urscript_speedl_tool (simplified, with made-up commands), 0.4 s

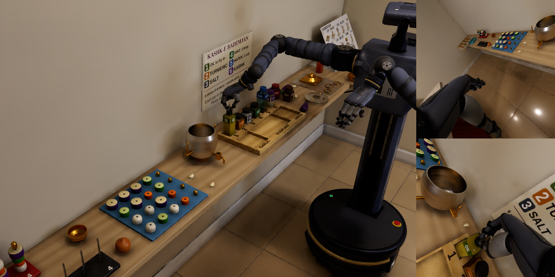R 118 1021 1896, -1 100 6, -100 -2 9, 0, tips 18 42 122, 23 55 124, 5 56 124, -10 43 56, -22 42 51. L 542 825 1458, 0 100 0, 86 0 51, 96, tips 15 12 123, 21 -106 124, 4 -106 125, -13 -107 122, -28 -104 102. Base. Camera 1192, 1 53 85, 100 -1 0

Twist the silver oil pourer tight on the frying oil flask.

right: speedl(in_tool([0.001, 0.000, -0.008, 0.00, 0.00, 0.00]), a=5)
right: rq_move(255)
right: set_thumb([0.000, -0.007, 0.003])
right: set_index([-0.001, 0.004, 0.002])
right: set_middle([0.000, 0.000, 0.000])
right: set_ring([0.000, 0.000, 0.000])
right: set_little([0.000, 0.000, 0.000])
left: speedl(in_tool([0.000, 0.000, 0.000, 0.00, 0.00, 0.00]), a=5)
left: rq_move(0)
left: set_thumb([0.000, 0.000, 0.000])
left: set_index([0.000, 0.000, 0.000])
left: set_middle([0.000, 0.000, 0.000])
left: set_ring([0.000, 0.000, 0.000])
left: set_little([0.000, 0.000, 0.000])
set_base([0.000, 0.000, 0.000])
